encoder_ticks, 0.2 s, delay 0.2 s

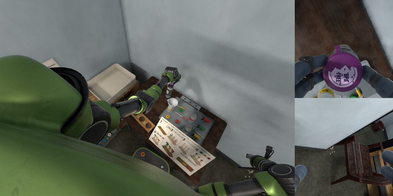R joints 41 -10 138 18 -106 46, 397 -482 412, 46 -63 -62, -15 -75 65, 104, tips 0 -61 145, 12 60 147, -12 60 146. L joints -5 36 51 20 -50 131, 757 158 243, 14 16 -98, 74 -67 0, 43, tips 0 30 145, 12 -30 146, -12 -30 147. Torso joints 803. Base. Camera 94 33 1043, 45 26 -86, 50 -87 0
2511,1930,3617,2247,845,2567,104,0,-61,145,12,60,147,-12,60,146,1993,2461,2632,2273,1475,3537,43,0,30,145,12,-30,146,-12,-30,147,803,0,0,2048

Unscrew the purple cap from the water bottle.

2512,1929,3618,2248,845,2566,104,0,-61,145,12,61,147,-12,60,146,1993,2460,2637,2271,1472,3539,28,0,4,135,12,-7,140,-12,-7,140,803,0,0,2048
